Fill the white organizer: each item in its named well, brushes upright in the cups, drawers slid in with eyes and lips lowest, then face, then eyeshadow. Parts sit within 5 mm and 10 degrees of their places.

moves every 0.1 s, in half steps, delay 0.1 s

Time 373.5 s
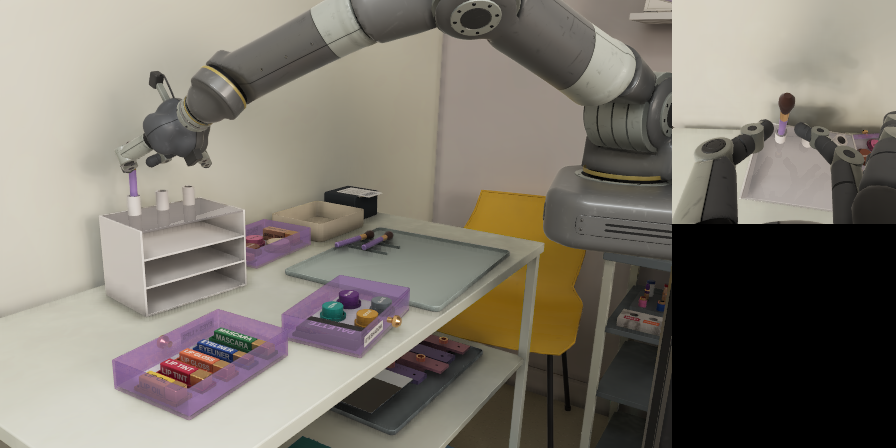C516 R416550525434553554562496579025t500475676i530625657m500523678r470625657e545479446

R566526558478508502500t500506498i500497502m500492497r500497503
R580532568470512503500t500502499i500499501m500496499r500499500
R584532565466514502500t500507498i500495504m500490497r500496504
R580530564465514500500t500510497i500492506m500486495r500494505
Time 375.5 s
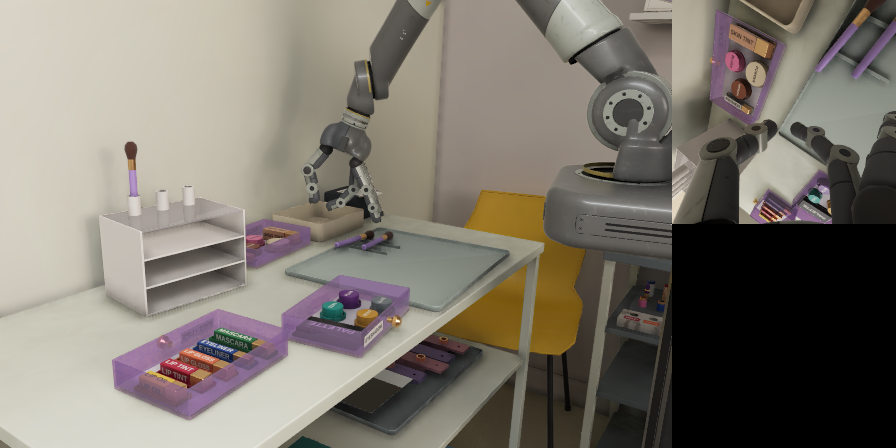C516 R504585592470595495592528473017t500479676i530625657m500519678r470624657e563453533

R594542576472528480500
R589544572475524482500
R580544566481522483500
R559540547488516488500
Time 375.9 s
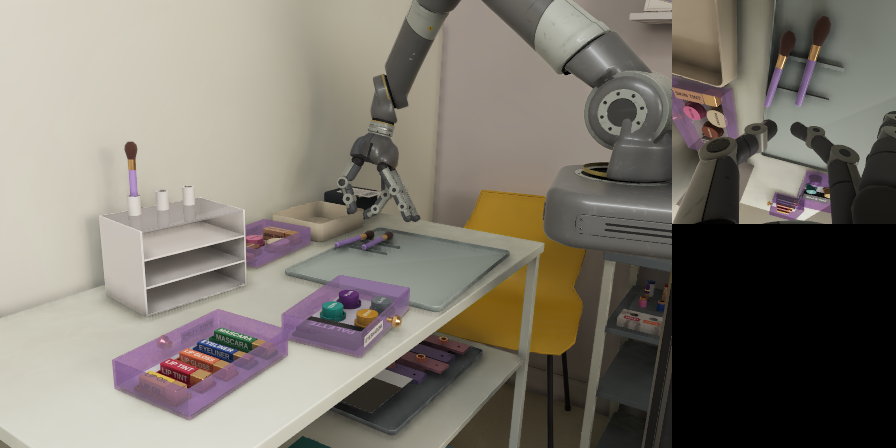C516 R524594608480596482587508451017t500479676i530625657m500519678r470624657e561466547

R537532528492510491500
R521520515495506495500
R509510507
hold
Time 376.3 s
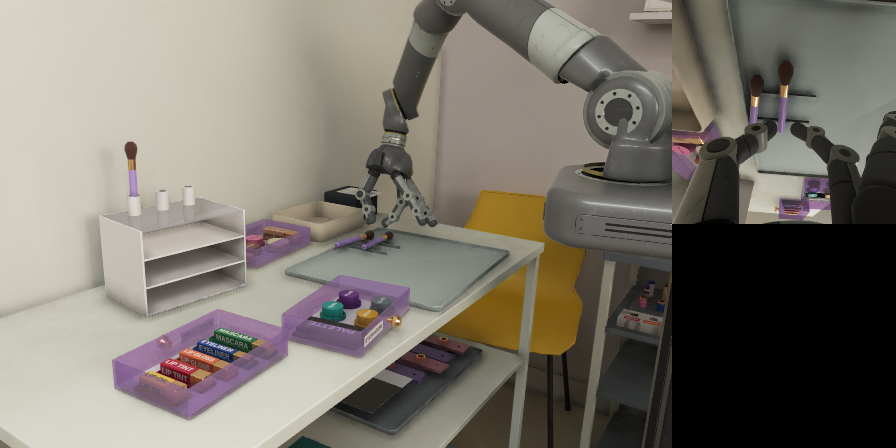C516 R529599612483596478584502446017t500479676i530625657m500519678r470624657e561471552

hold
hold
hold
hold
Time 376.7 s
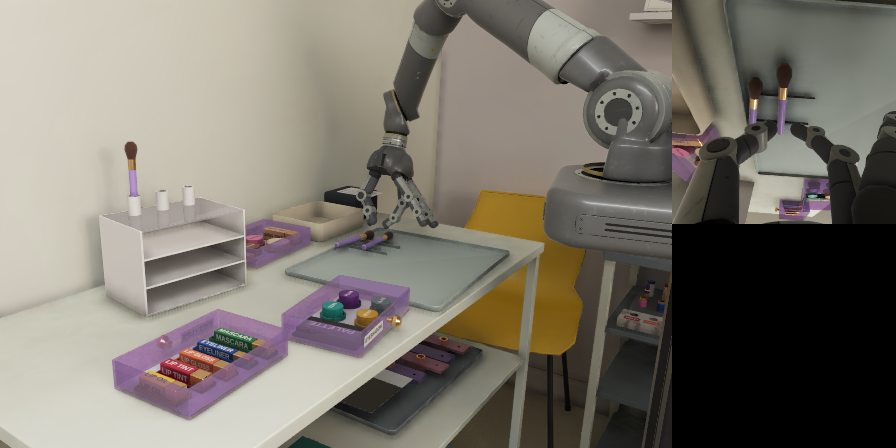C516 R529599612483596478585503447017t500479676i530625657m500519678r470624657e561471552

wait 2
R497516505
R495534509
R495544509
R497542505
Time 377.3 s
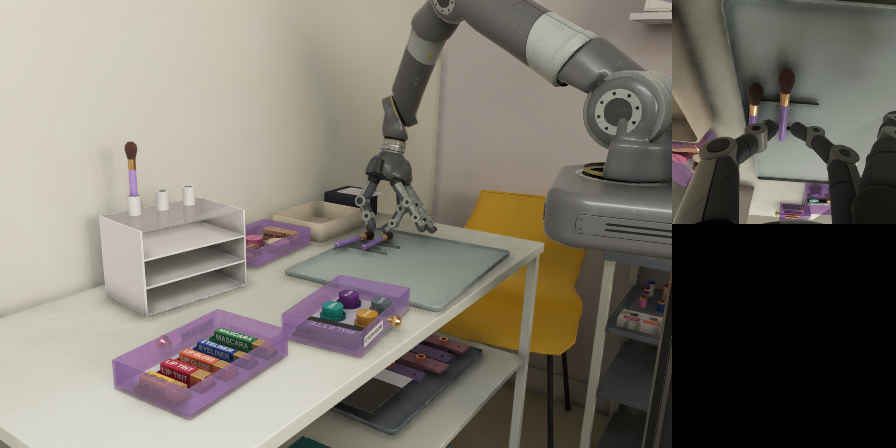C516 R528605613483596478585502447017t500479676i530625657m500519678r470624657e559476555

R500534502
R502524500t500504500m500497500
R500512500t500505500m500496500
R500504500m500496500
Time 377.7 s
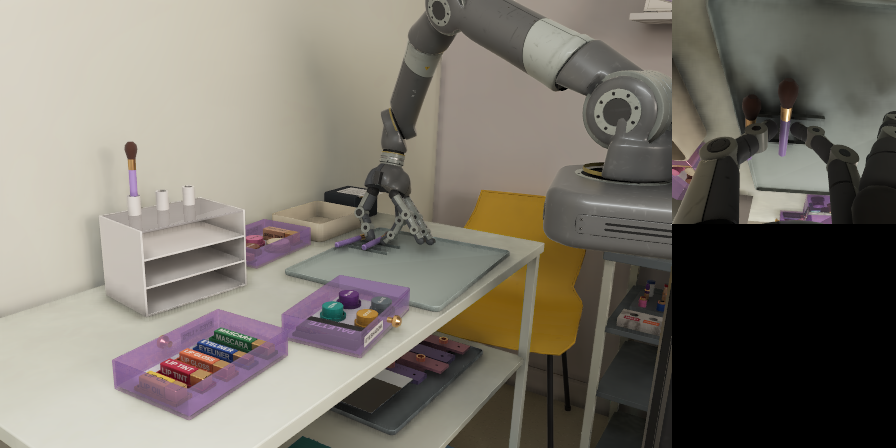C516 R528611613483596478585503447013t500481676i530625657m500517678r470624657e559479556

Rt500505500m500496500
Rt500502499m500497499
Rt500506497i500497503m500489496r500495504
Rt500511495i500493506m500482492r500493506
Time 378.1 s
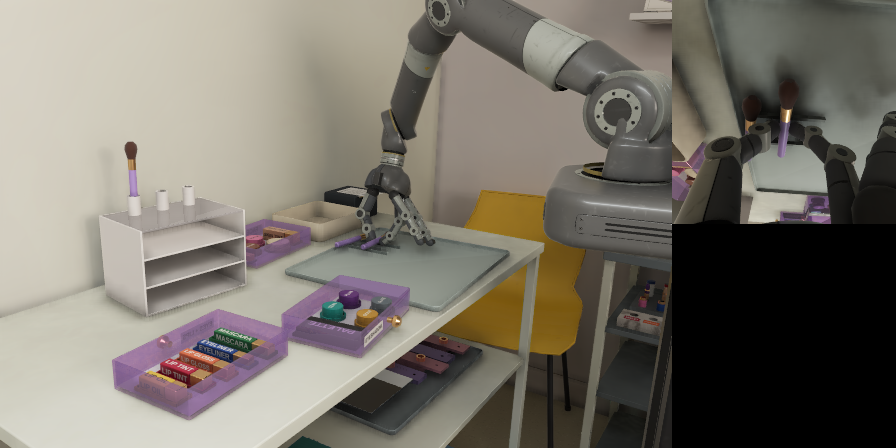C516 R529611613483596478585503447008t500483675i530624658m500515678r470622659e559479556

R500496500t500512495i500492507m500480491r500492506
R500474500502498500500t500513495i500492506r500492506e509482494
R495450497504494499500i500492506r500492506
R477434484509486494500i500492506r500492505
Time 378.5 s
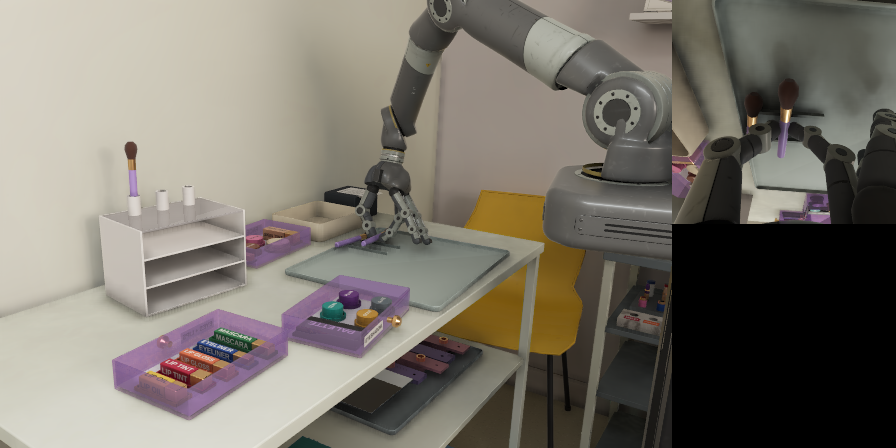C516 R528606613484596479586503448007t500484675i530614666m500515677r470614665e560475554

R452432467515474491500t500512495i500492505r500492505
R425432452522462488500i500493505r500492505
R413434440530454487500r500492505
R404438433537448490500i500496502r500492504
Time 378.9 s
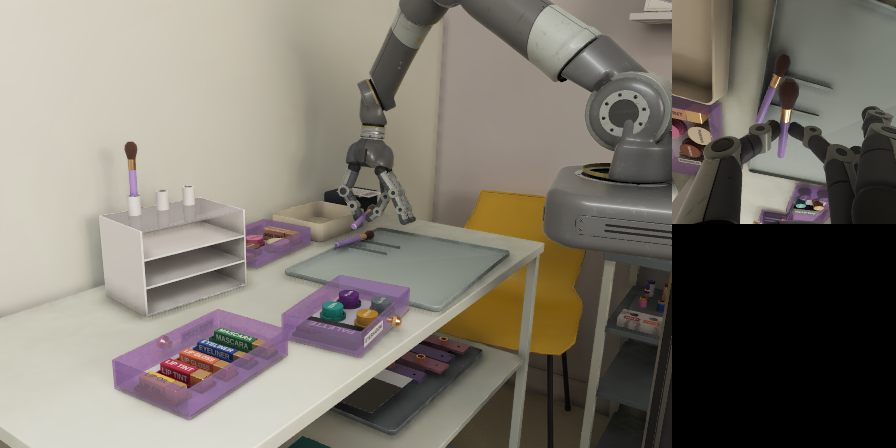C516 R514591604495600493596503473007t500484675i530607671m500515677r470604671e553465536

R401444431539444493500i500501499r500491504
R404450435540442497500
R410454434541442501500i500498501r500496503
R414456437542442507500
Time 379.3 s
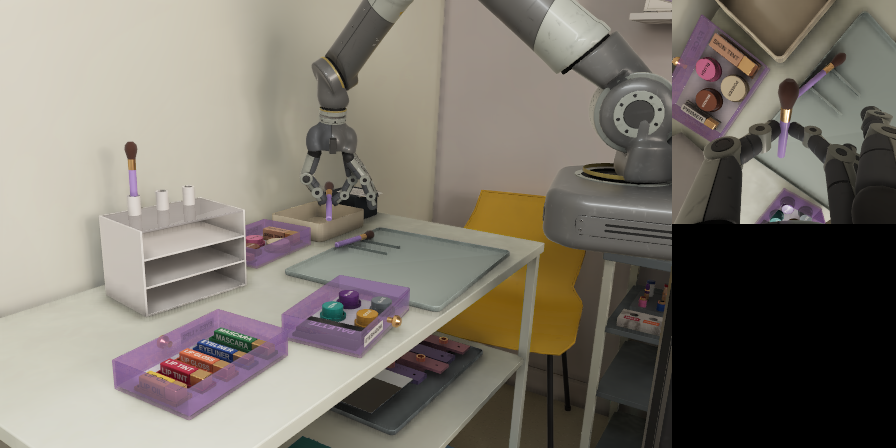C516 R491579589492597525597502523007t500484675i530605672m500515677r470596676e550457513

R417456439540442511500
R419458441537444516500i500497502
R421458442536444520500
R422458444533442525500
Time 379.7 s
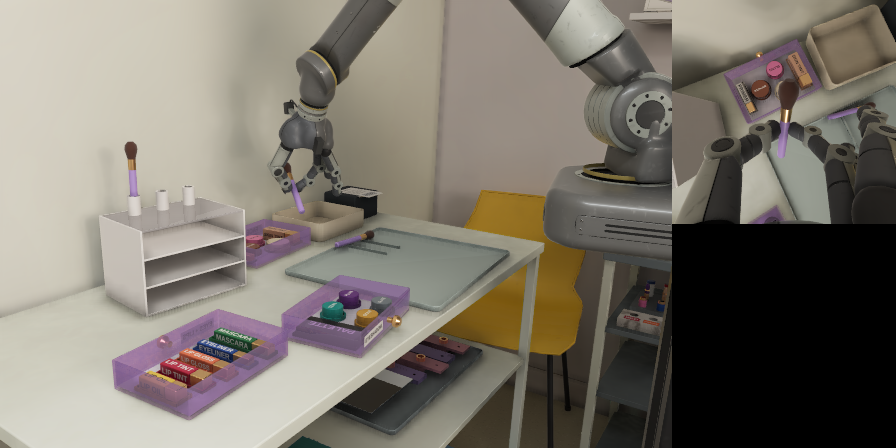C516 R472569576466584542578501563007t500484675i530602674m500515677r470595677e554450499

R422460446531442527500
R420460448528442532500i500501499r500500499
R418460447522442535500e532484568
R414454447518442537500e521496576
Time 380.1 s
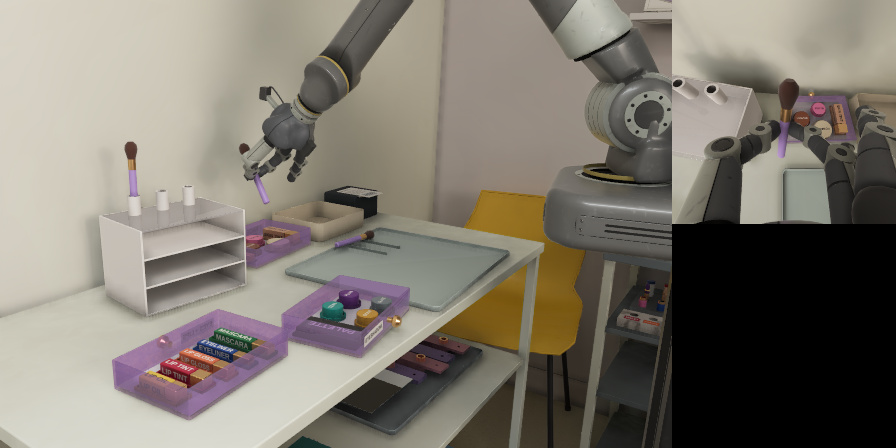C516 R453559565431564534543499590007t500484675i530602673m500515677r470595676e561445505

R411454444515442538500i500498501e508510582
R407454441509442539500e496524586
R405456443504446538500e486538586
R408462448502452534500e479550583
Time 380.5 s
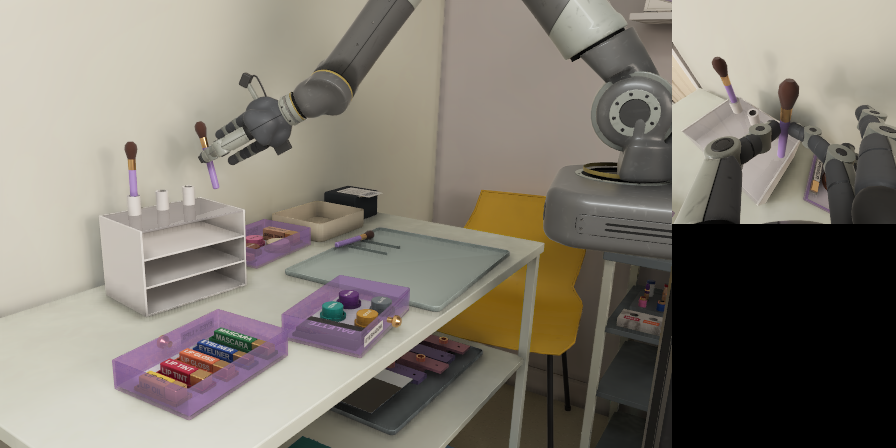C516 R435550552410543508508498600007t500484675i530600674m500515677r470595676e561449520

R417470455499460529500
R440490469497474521500
R463510484496486513500
R481514495497492507500
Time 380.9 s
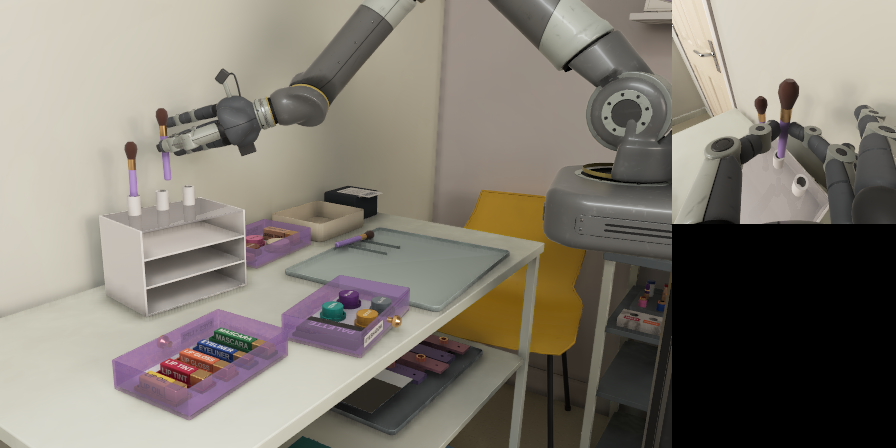C516 R420547543405528487486499599007t500484675i530600675m500515677r470595676e555459531

R492508501
R498502502
hold
hold
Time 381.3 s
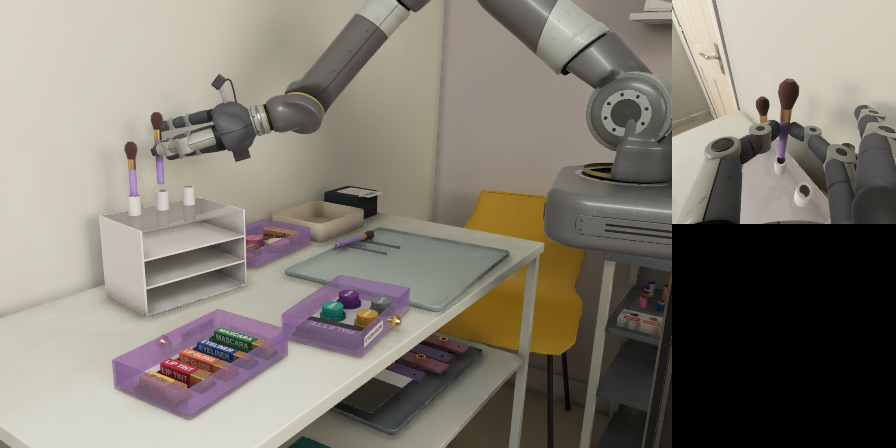C516 R420548543405527486485499599007t500484675i530600675m500515677r470595676e554461532

hold
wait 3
R502508500502500502500
R502516500505500503500
R502520500
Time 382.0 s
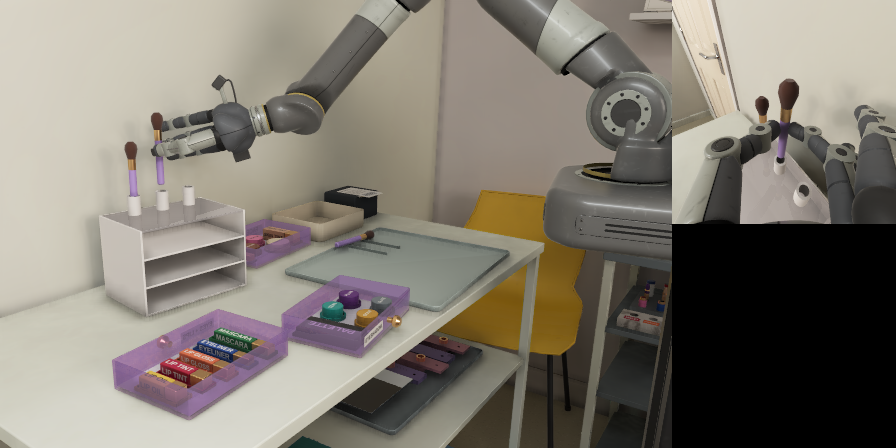C516 R420550543405527487485497599007t500484675i530600675m500515677r470595676e553462532

R500516500
R500514498
R500514498
hold
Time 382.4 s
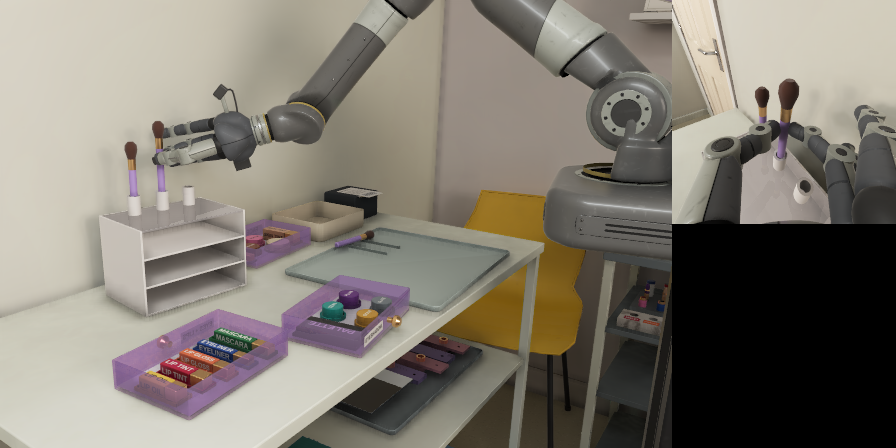C516 R420553543404526487485497599007t500484675i530600675m500515677r470595676e552464533

hold
hold
hold
hold
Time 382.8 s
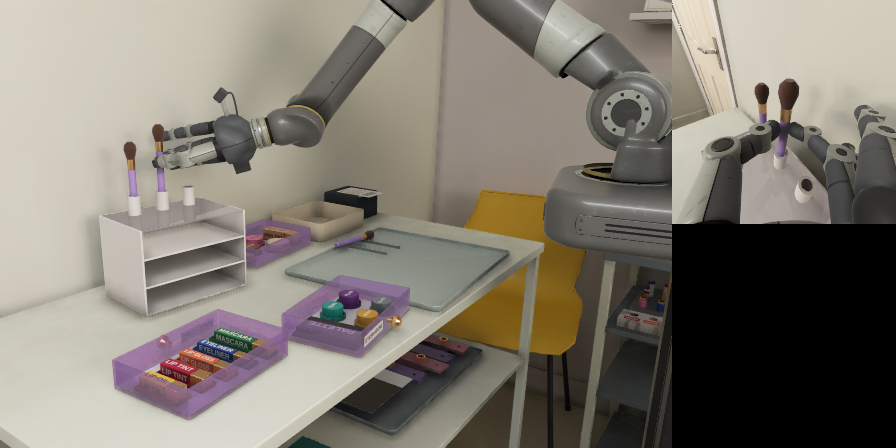C516 R420554543404526487485497599007t500484675i530600675m500515677r470595676e552464533

hold
hold
hold
hold
